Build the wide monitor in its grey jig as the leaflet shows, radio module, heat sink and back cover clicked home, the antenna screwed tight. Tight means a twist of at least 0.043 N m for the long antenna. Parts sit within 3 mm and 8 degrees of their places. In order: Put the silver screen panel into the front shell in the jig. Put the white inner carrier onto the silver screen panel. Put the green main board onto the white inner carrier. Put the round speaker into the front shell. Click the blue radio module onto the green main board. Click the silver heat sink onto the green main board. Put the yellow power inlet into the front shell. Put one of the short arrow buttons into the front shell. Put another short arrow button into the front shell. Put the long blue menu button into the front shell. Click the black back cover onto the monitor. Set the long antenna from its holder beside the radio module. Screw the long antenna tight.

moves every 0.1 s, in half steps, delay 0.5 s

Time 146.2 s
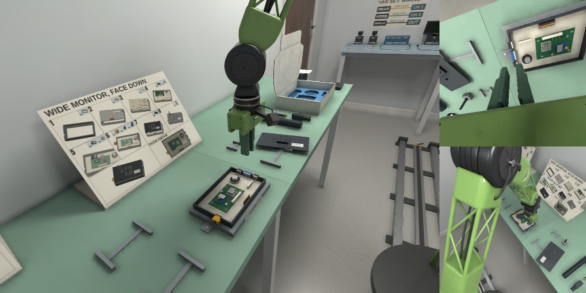C532 R515590381500600500442500419015e572426371

B479466493
B487479495
R500500498
hold
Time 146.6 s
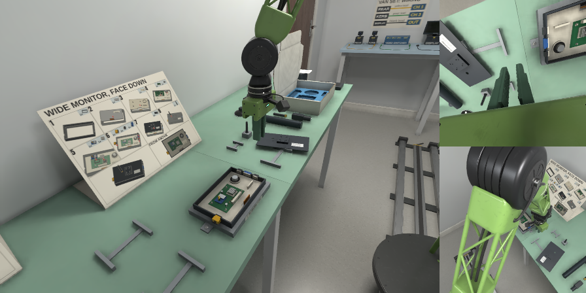C532 R531590407500600500439500421015e585426392

hold
hold
hold
hold
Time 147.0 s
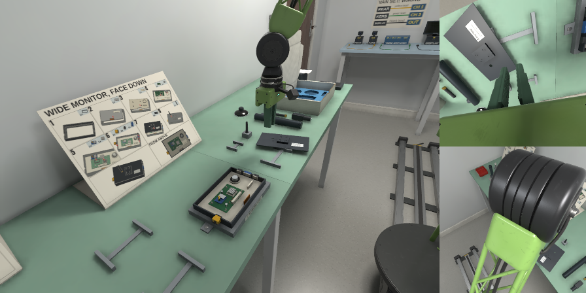C532 R537590417500600500438499421015e592426404

R502500502500504500535
R504500504500512500500
R515500511498530498500
R524500520498552496500
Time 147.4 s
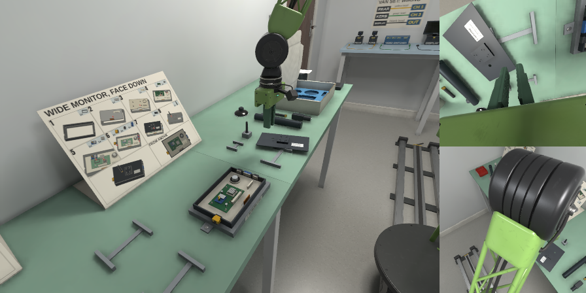C532 R536590416500600500438500421015e592426403

R533500529496570496500
R539500530494582497500
R546504536494590499500
R544512536494590499500
R539528532494582499500
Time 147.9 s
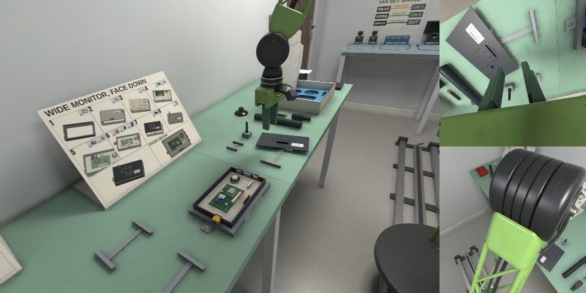C532 R538590418501600499427500432048e593426406

R531544527496570498500
R522552518496550500500
R511550509498530500500
R504534504500514500500
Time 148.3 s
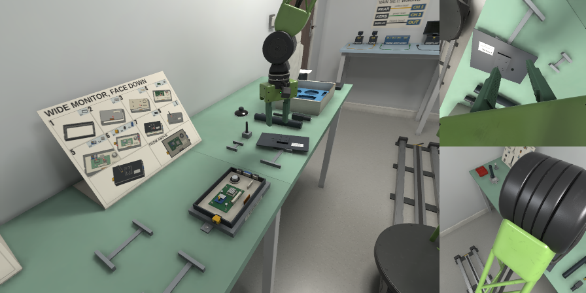C532 R547591425500600494401500487050e597425413

R502518500
R502506500
hold
hold
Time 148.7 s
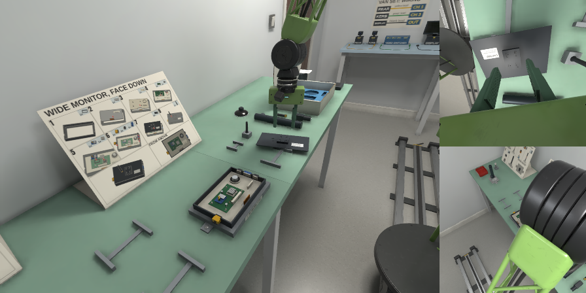C532 R553600430497600491405500533050e593430421

hold
hold
hold
hold
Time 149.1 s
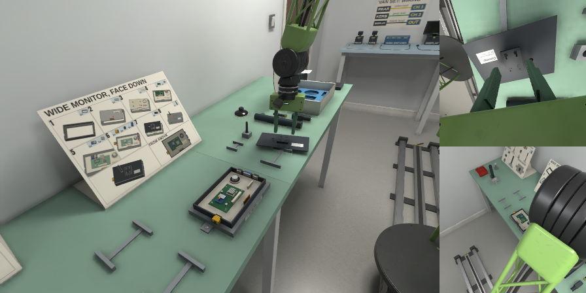C532 R553604430497600492407500536050e591432421

R497506494
R495514488
R495526490
R498532496
R500530500
R500518500500500500481
R500506500
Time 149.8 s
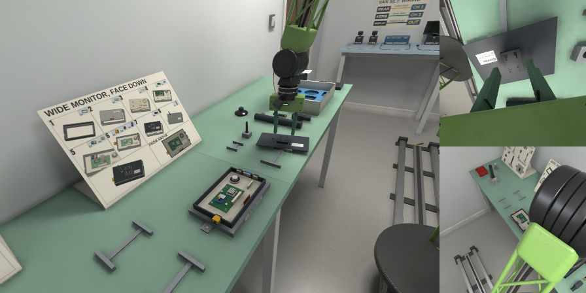C532 R553605429497600492407500536050e590433421

hold
hold
hold
hold
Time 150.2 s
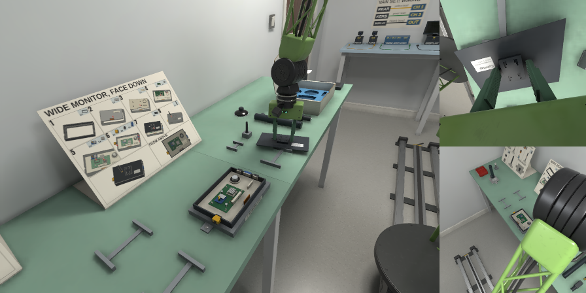C532 R552611429497600492407500536050e586437422

hold
R500500500500500500490
hold
hold
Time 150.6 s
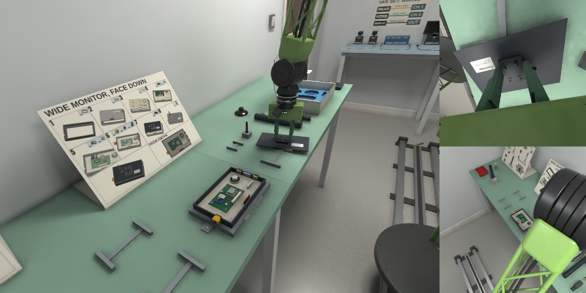C532 R552611429497600492407500536039e585437422

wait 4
R500500498
hold
hold
hold
R500492500
R498478500
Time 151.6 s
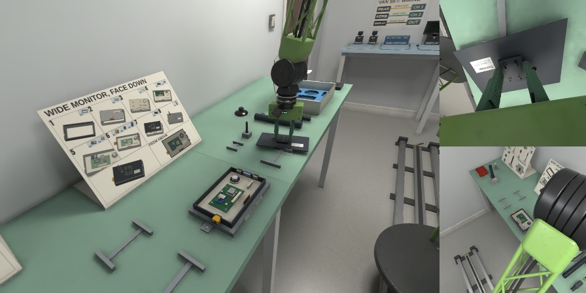C532 R552611428497600492407500536039e585437422

R493456493502494500500
R486442481502488500500
R470450457502474500500
R451470432502460500500
R435488410504450498500
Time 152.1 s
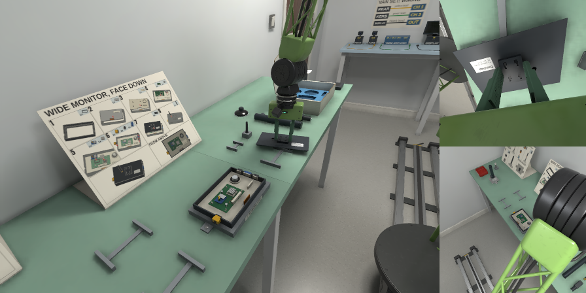C532 R552609428497600492407500536039e587436421

R425496397504444500500
R419500389502442502500
R419500387502442502500
R419498387502440502500
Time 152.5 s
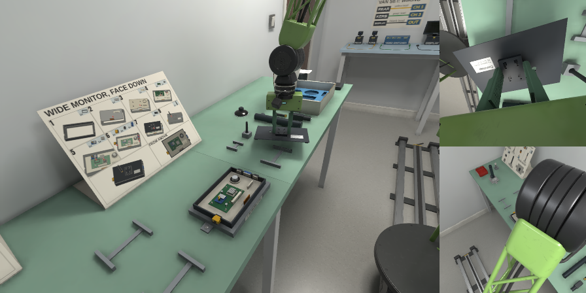C532 R546599420499600493402500518039e590430411

R417500388502440502500
R417502390502440502500
R419500391502442504500
R428500403502448504500
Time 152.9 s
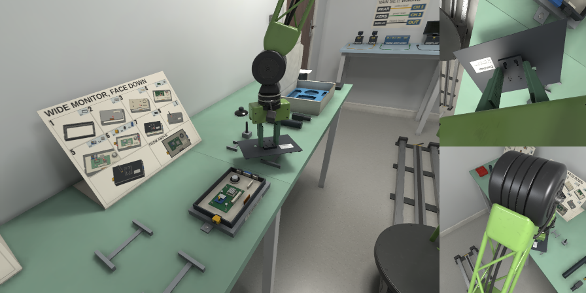C532 R527599394502600496404500470039e582433393

R440502420502454504500
R460510446500468502500
R477518468500482502500
R489518489500492502500
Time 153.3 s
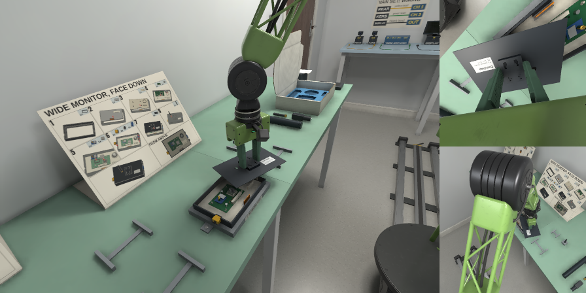C532 R512599373502600499423501436039e575440375

R498512496
hold
hold
hold
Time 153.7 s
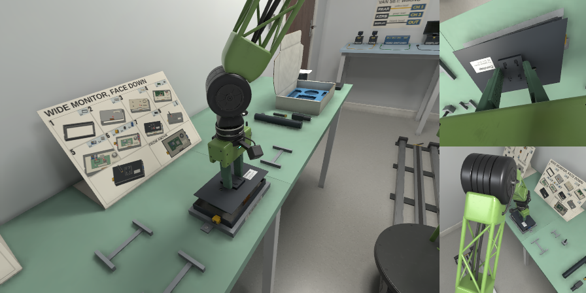C532 R502602360500600500442501419039e571445367

hold
hold
hold
R500506500
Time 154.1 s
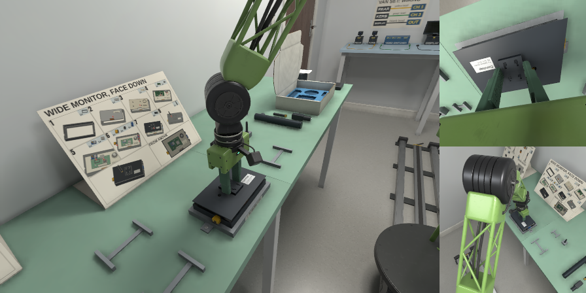C532 R502603360500600500442500419039e570446366

R500510502
R500512502500500498500
R500510500
R500510500
R500510500
R500516500
R500522500
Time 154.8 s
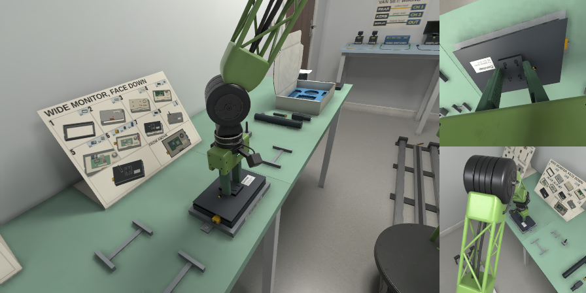C532 R502604360500600500442500419039e569447366

hold
hold
R500510500
R500502500
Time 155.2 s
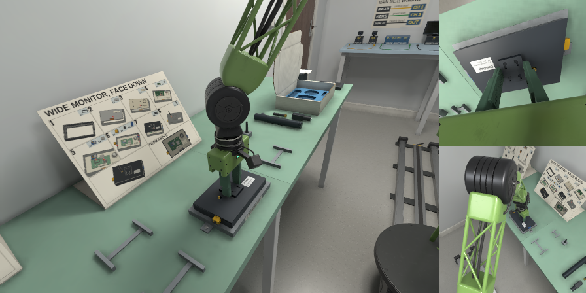C532 R502605360500600500442500419039e568448366

R500496500
R500494500
hold
hold
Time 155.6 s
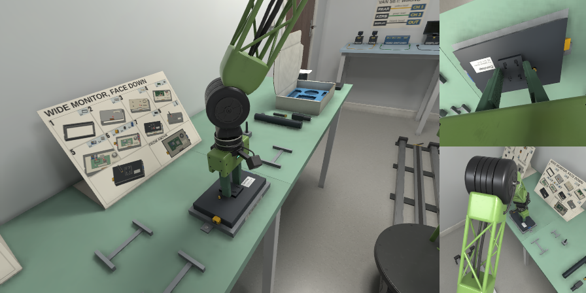C532 R502605360500600500442500419039e568448366

hold
hold
hold
hold
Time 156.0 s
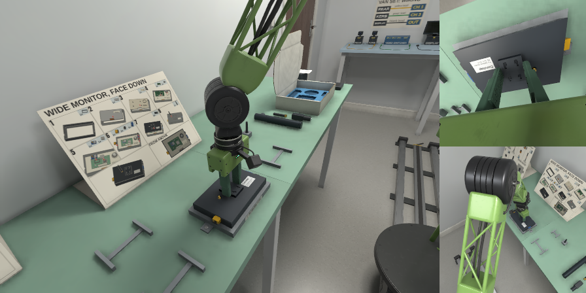C532 R502605360501600500442501419039e569448366

R500502500500500500510
R500502500500500500506
hold
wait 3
R500492500
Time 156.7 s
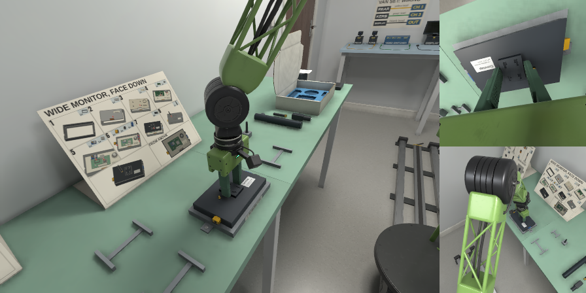C532 R502605360501600500442501419045e569448366

R500478504500498500477
R504456520500492500500
R508440539500486500500
R515444571500474500500
R520458597500464500500
R522480620500458500500
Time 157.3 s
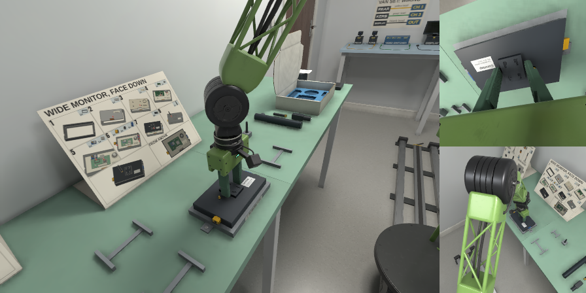C532 R502602361501600500443501418041e570446366

R525494630500456500500
R525500634500454500500
R528500636500454500500
R528500636500454500500
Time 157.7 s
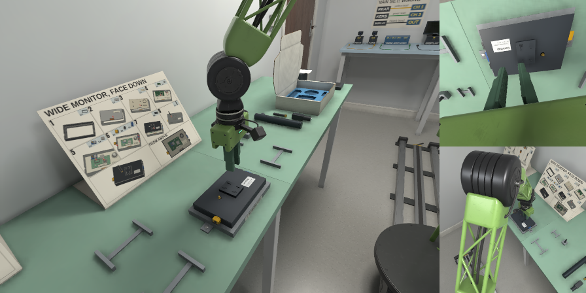C532 R505592375500600500458500409022e577438376

R526500636500454500500
R525500634500454500500
R527500630502456500500
R523502612502460500500
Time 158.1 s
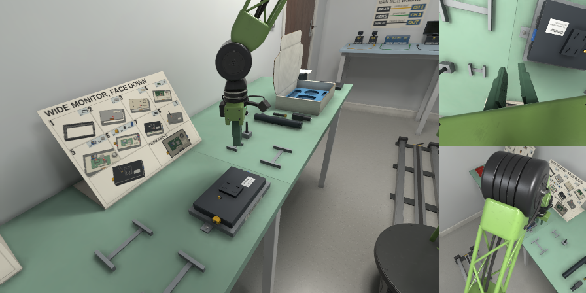C532 R510591403500600500490500400022e580436394

R517500591502466500500
R512502559500478500500
R507508531500488500500
R501510512
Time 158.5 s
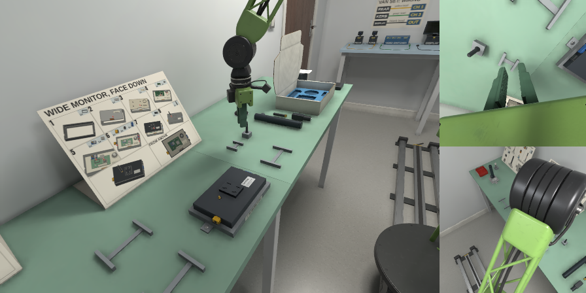C532 R516591431500600499524499403022e584436412

R500510504502498500500
hold
hold
hold
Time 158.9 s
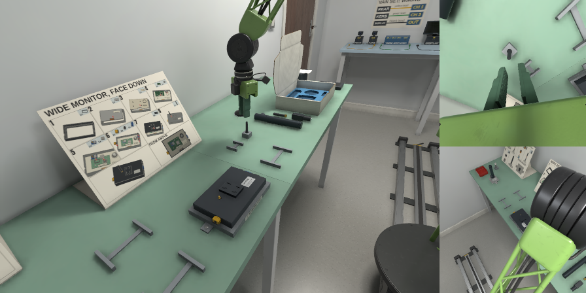C532 R519592445500600499541499409022e585437421

hold
hold
R506506503
R513514505
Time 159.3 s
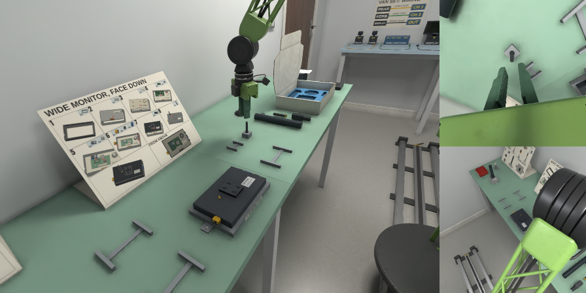C532 R519593446500600500542500409022e585438421

R511528505
R504542502
R500548500
R498544500
R500532500
R500520500500500500478
R500506500
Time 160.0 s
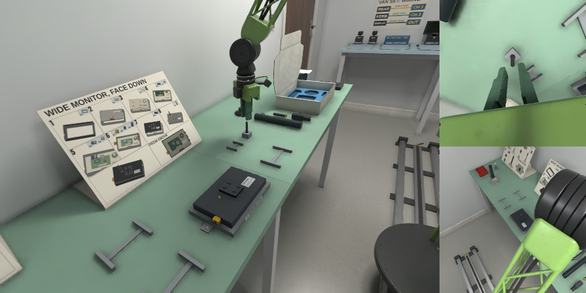C532 R521597446500600500542500409022e583441423

R500502500
hold
hold
hold
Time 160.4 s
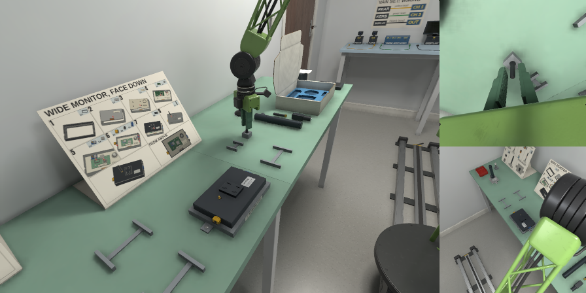C532 R521606446500600500542500409018e579445424

hold
hold
R500492500
R500480500
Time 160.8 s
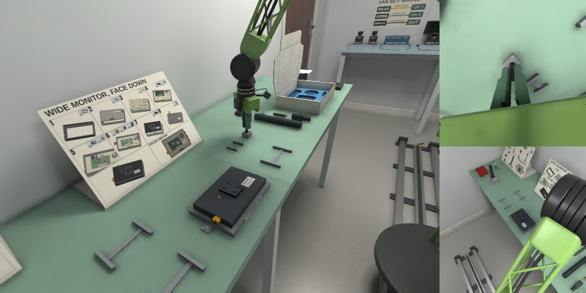C532 R521606446500600500542500409009e579445424

R500454496500496500500
R495434488500490500500
R488434463500474500500
R482452436500454500500
R472474404500434500500
R464490383500420500500
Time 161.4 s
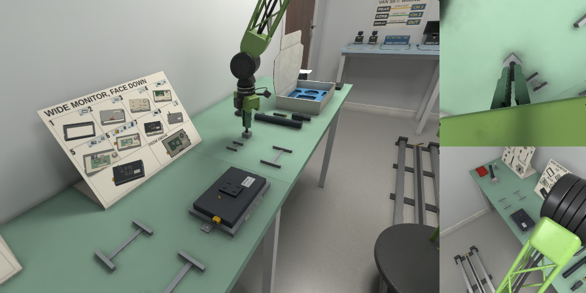C532 R521602446500600500543500410009e581442423

R461500369500414500500
R461500365500412500500
R461498365498410500500
R461500365498410500500
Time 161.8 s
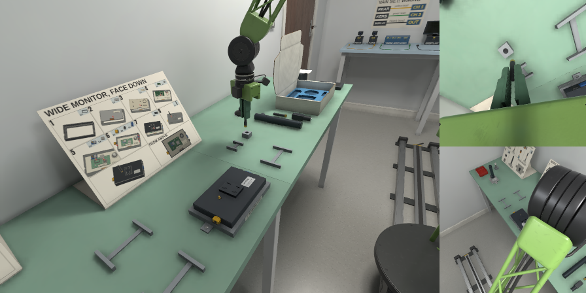C532 R518591436500600500563500423009e584436413

R461502365498412500500
R460500363500412500500
R461500365500412500500
R461500369498414500500
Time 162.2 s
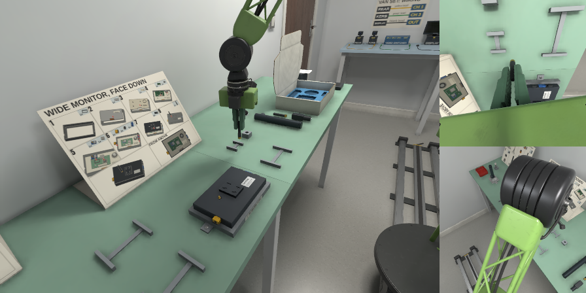C532 R508590405500600500599500484009e579436395

R466500385498422500500
R473502406498432502500
R482504437498452502500
R489506467500474500500
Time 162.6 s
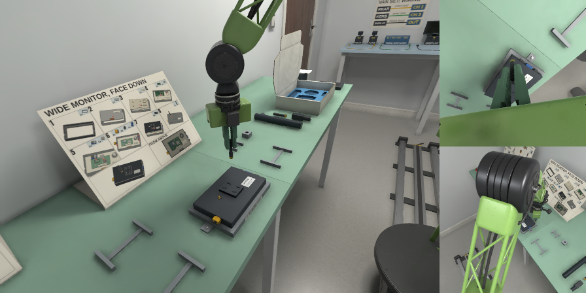C532 R501591380500600500591499541009e575440377

R495508486500490500500
R500508496
R502506500
hold
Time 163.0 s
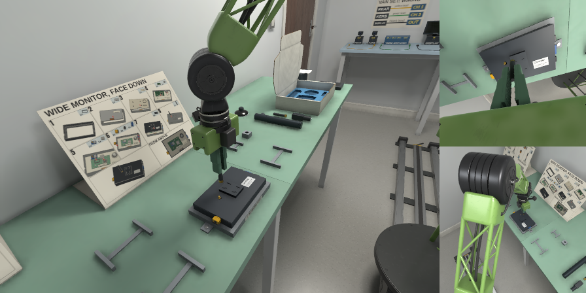C532 R494591357500600500557500582009e573443364

hold
hold
hold
hold
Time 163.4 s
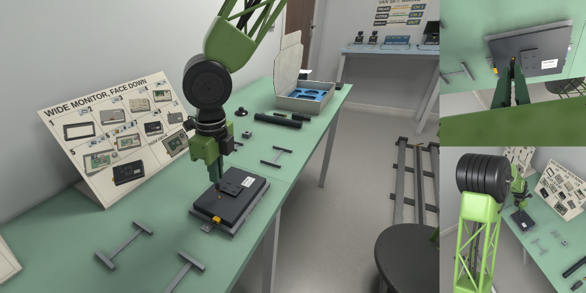C532 R493592354500600500551500586009e572444363

hold
R500502500
R500506500
R500510500
R500510500
R500510500
R500510500
R500510500
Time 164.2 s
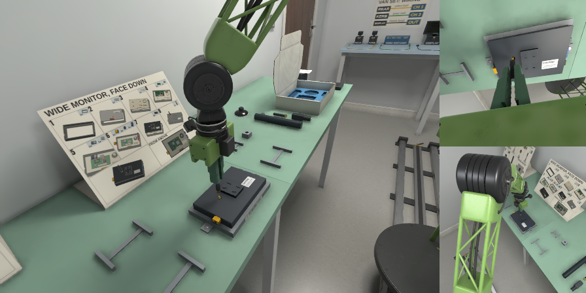C532 R494593354500600500551500586009e571445363

R500510500
R500510500
R500510500
R502508500
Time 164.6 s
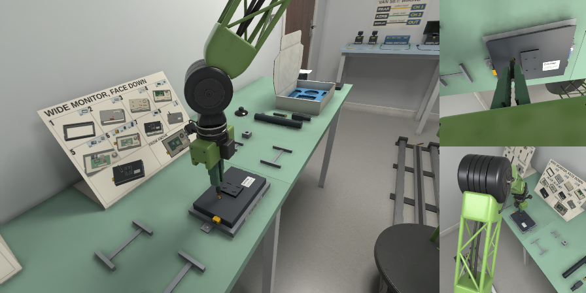C532 R494595354500600500551500586009e570446363

hold
hold
hold
R500502500498532500500
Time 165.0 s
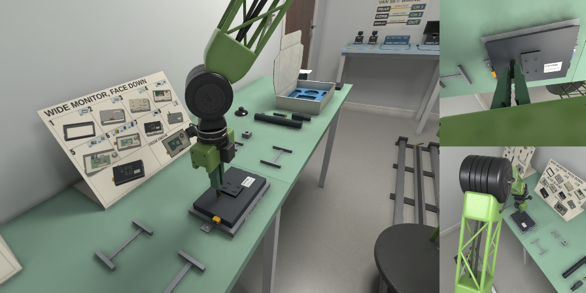C532 R494597354500600500551500586009e569447363

R500500500498566500500
R500500500500582500500
R498500500500584500500
R498500500500582500500
R500500500500580500500
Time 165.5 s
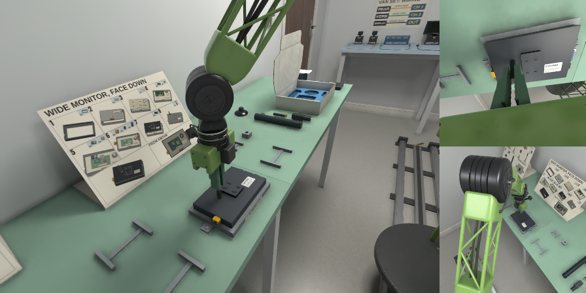C532 R494597354500600500558500582009e569447363

R500500500500582500500
R500500500500582500500
R500500500500582500500
R500500500500582500500
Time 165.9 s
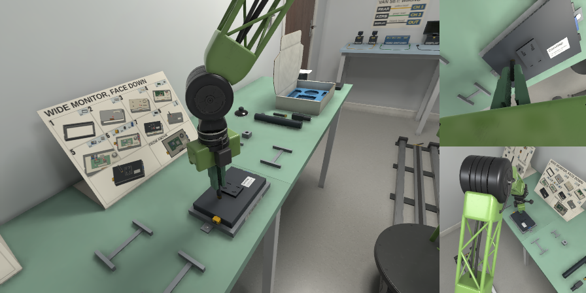C532 R494597354500600500594500534009e569447363

R500500500500582500500
R500500500500582500500
R500500500500582500500
R500500500500582500500
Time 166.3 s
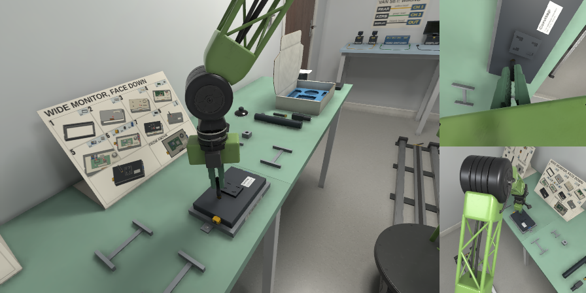C532 R494597354500600500598500482009e569447363

R500500500500582500500
R500500500500582500500
R500500500500582500500
R500500500500582500500
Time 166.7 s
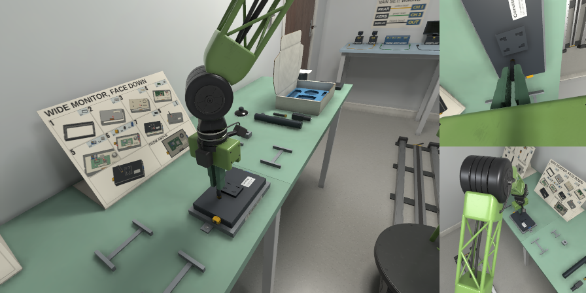C532 R494597354500600500570500429009e569447363

R500500500500582500500
R500500500500580500500
R500500500500580500500
R500500500500582500500
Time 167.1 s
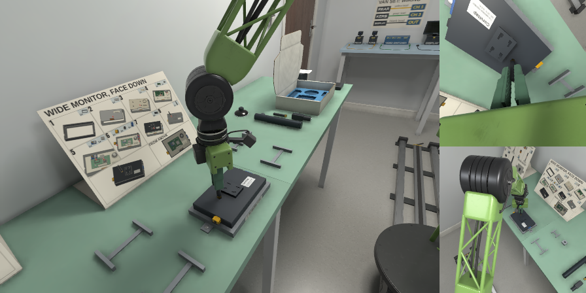C532 R494597354500600500517500401009e569447363

R500500500500582500500
R500500500498582500500
R500500500498582500500
R500500502500582500500
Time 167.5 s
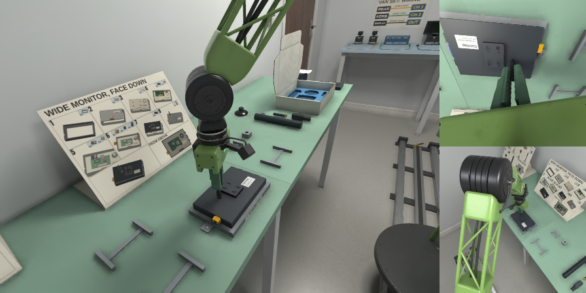C532 R494597354500600500458500409009e569447363

R500500500500582500500
R500500500500582500500
R500500500500582500500
R500500500500582500500
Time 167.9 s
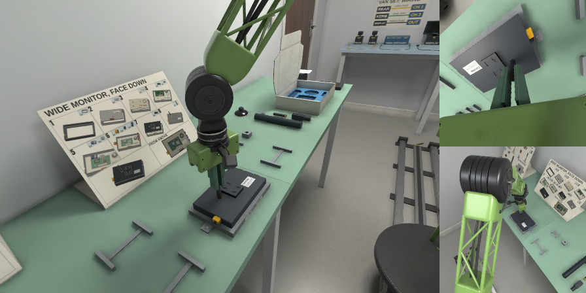C532 R494598354500600499410500456009e569447363

R500500500500582500500
R500500500500582500500
R500500500500564500500
R500500500500532500500
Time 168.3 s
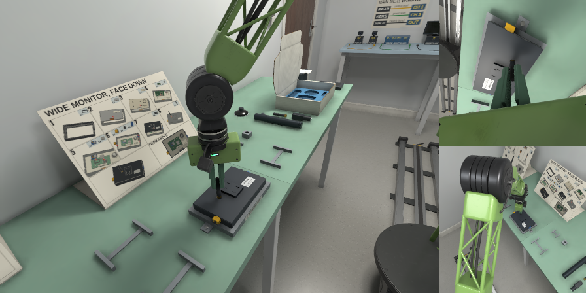C532 R494598354500600500400500508009e569447363

hold
hold
R500500500500500500510
R500500500500500500508
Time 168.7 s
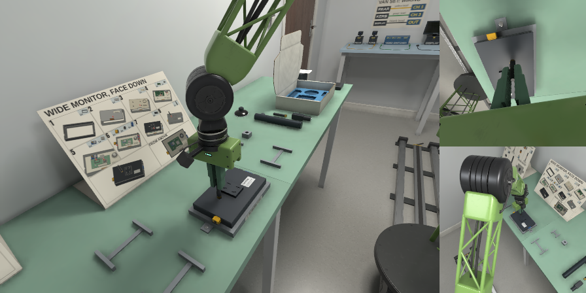C532 R494598354500600500422500562009e569447363

hold
hold
R500500500500494500500
R500500500500466500500
